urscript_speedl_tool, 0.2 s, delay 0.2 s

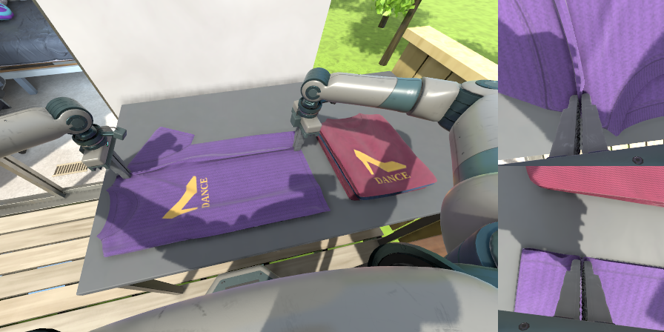R 182 578 493, -1 100 0, 20 0 -98, 4. L -426 579 370, 0 100 1, 20 1 -98, 4. Base. Head -12 55. Camera 1393, 0 82 57, 100 0 0

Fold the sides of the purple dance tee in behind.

speedl(in_tool([0.002, 0.000, 0.002, 0.00, 0.00, 0.00]), a=5) # right
rq_move(245) # right
speedl(in_tool([0.001, 0.000, -0.002, 0.00, 0.00, 0.00]), a=5) # left
rq_move(243) # left
set_base([0.000, 0.000, 0.00])
set_head([0.00, 0.00])
